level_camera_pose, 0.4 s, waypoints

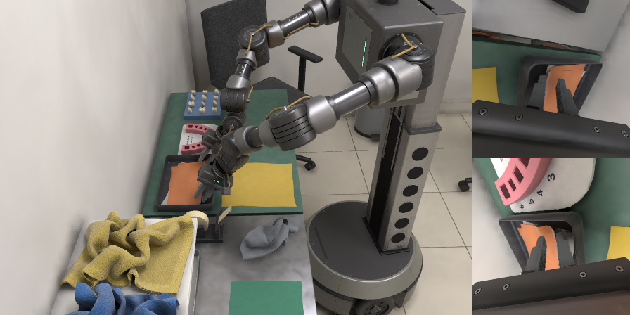R -166 1059 1304, -57 82 1, 82 57 -1, 18. L -168 1057 1111, -57 82 1, -82 -57 1, 18. Base. Camera 1096, -3 63 78, 100 5 0
R459765576443582501582557499018 L458764528443582501418443501018 B500500500

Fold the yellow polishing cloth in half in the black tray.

R462756576 L462756528
